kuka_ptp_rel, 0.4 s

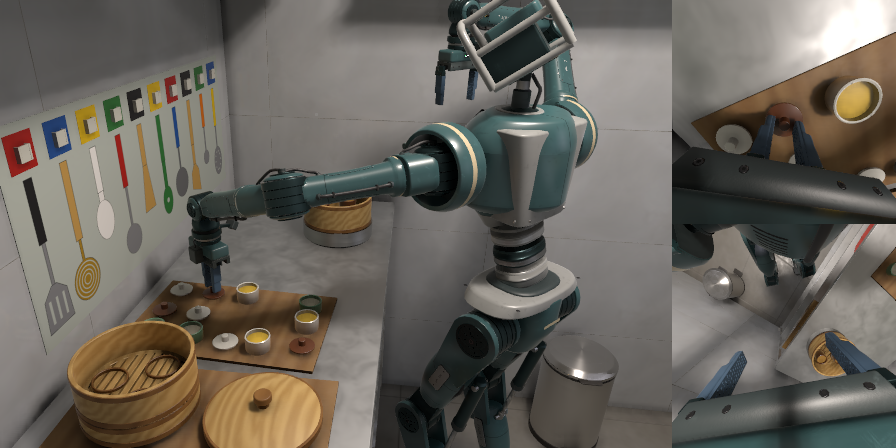R joints 146 30 -95 107 -37 97 -101, 277 -79 451, 0 0 -100, 0 100 0, 110. L joints 78 73 -99 66 -85 71 -91, 434 573 40, -1 0 -100, -99 -11 1, 26. Torso joints 450. Base. Camera -638 1001 711, 73 -55 -41, -60 -80 1

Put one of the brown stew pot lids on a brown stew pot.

R: PTP_REL {A1 -0.02, A2 -0.13, A3 -0.01, A4 -0.10, A5 -0.01, A6 -0.01, A7 0.00}
L: PTP_REL {A1 -0.57, A2 -0.29, A3 -0.07, A4 -0.52, A5 0.26, A6 -0.58, A7 -0.29}
L: GRIP(9.1)
